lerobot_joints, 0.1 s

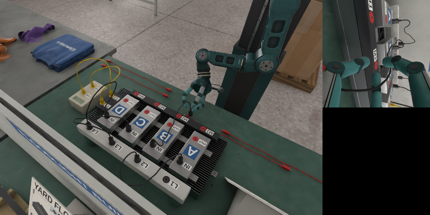R joints 74 -16 104 39 -105 -53, 328 -125 113, 94 11 -34, 34 -57 75, 28, tips 0 -23 153, 19 11 153, -19 11 152. Torso joints 811. Base. Camera 911 99 769, -56 -37 -74, -57 82 3
{"j1.pos": 73.6, "j2.pos": -16.2, "j3.pos": 104.1, "j4.pos": 39.0, "j5.pos": -105.3, "j6.pos": -53.2, "grip.pos": 19, "thumb_x.pos": 0.0, "thumb_y.pos": -22.5, "thumb_z.pos": 152.8, "index_x.pos": 19.2, "index_y.pos": 11.1, "index_z.pos": 152.5, "middle_x.pos": -19.4, "middle_y.pos": 11.2, "middle_z.pos": 152.3, "t1.pos": 810.9, "forward.pos": 0.0, "left.pos": 0.0, "turn_left.pos": 0.0}

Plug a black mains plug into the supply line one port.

{"j1.pos": 75.7, "j2.pos": -15.1, "j3.pos": 104.6, "j4.pos": 36.7, "j5.pos": -104.3, "j6.pos": -57.9, "grip.pos": 19, "thumb_x.pos": 0.0, "thumb_y.pos": -22.1, "thumb_z.pos": 152.4, "index_x.pos": 19.0, "index_y.pos": 11.1, "index_z.pos": 152.2, "middle_x.pos": -19.0, "middle_y.pos": 11.1, "middle_z.pos": 151.9, "t1.pos": 810.9, "forward.pos": 0.0, "left.pos": 0.0, "turn_left.pos": 0.0}
